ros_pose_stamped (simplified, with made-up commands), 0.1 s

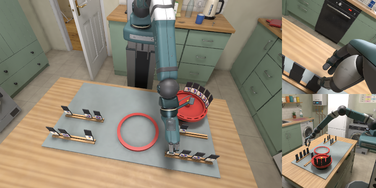R 736 253 939, -1 25 -97, 100 -1 -1, 18, tips 15 30 125, 21 63 125, 4 63 126. Base. Camera 1002 129 1479, -69 -7 -72, -15 99 5
pose: {position: {x: 0.7362, y: 0.2528, z: 0.9392}, orientation: {x: -0.705, y: -0.698, z: -0.087, w: 0.094}}
gripper: {position: 0.0179}
thumb: {thumb_x: 0.0147, thumb_y: 0.0302, thumb_z: 0.1246}
index: {index_x: 0.0209, index_y: 0.0630, index_z: 0.1252}
middle: {middle_x: 0.0037, middle_y: 0.0633, middle_z: 0.1255}
base: {forward: 0.0000, left: 0.0000, turn_left: 0.000}

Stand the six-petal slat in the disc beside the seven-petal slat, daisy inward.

pose: {position: {x: 0.7381, y: 0.2519, z: 0.9330}, orientation: {x: -0.704, y: -0.698, z: -0.091, w: 0.091}}
thumb: {thumb_x: 0.0147, thumb_y: 0.0303, thumb_z: 0.1247}
index: {index_x: 0.0209, index_y: 0.0629, index_z: 0.1252}
middle: {middle_x: 0.0037, middle_y: 0.0632, middle_z: 0.1256}
base: {forward: 0.0002, left: 0.0000, turn_left: 0.000}
